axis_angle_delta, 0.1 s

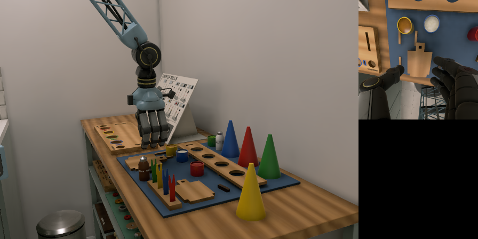R 634 -83 110, 6 12 -99, -35 -93 -13, 70, tips 0 -48 176, 30 45 178, 0 46 178, -30 45 178. Base. Camera -74 -921 411, 70 68 -22, 69 -72 -4

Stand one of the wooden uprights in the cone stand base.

position: 0.0 0.0 -1.1; rotation: 0.40 -0.89 -0.23 0.3; gripper: 7.1; thumb: 0.0 -0.1 0.0; index: 0.0 0.1 0.0; middle: 0.0 0.0 0.0; ring: 0.0 0.1 0.0
base: 0.0 0.0 0.0
